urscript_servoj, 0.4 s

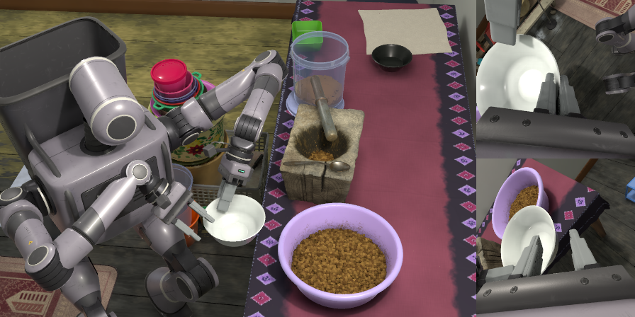R joints 103 9 -72 112 -117 87 103, 406 78 203, 64 41 -65, 16 -90 -41, 44. L joints -27 114 49 127 -47 56 -63, 351 175 173, 20 -60 -78, -88 24 -41, 9. Torso joints 118. Camera 1407 -470 1492, -61 40 -68, 59 80 -5
servoj([1.7934, 0.1601, -1.2650, 1.9577, -2.0482, 1.5149, 1.7982]) # right
rq_move(135) # right
servoj([-0.4648, 1.9885, 0.8619, 2.2163, -0.8163, 0.9736, -1.1042]) # left
rq_move(231) # left
set_torso([0.118])

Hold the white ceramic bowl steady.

servoj([1.7452, 0.1301, -1.3224, 1.8935, -2.1195, 1.4545, 1.7770]) # right
servoj([-0.4614, 1.9852, 0.8625, 2.2177, -0.8185, 0.9724, -1.1039]) # left
rq_move(255) # left
